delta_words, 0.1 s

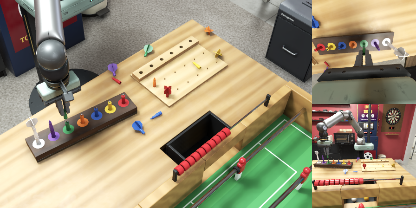R -257 1003 835, 0 100 0, -83 0 -56, 7. Base. Camera 1130, 1 76 65, 100 -1 0

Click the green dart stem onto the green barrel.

R right 1 down 2 near 1 close 7 B500500500
